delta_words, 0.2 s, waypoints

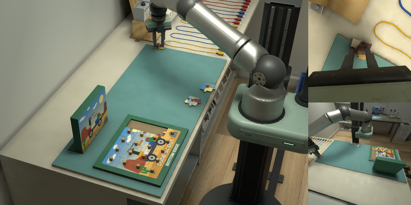R 13 1079 1839, 0 100 0, 97 0 25, 28. Camera 1115, -1 62 79, 100 1 0

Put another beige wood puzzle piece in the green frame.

R down 3
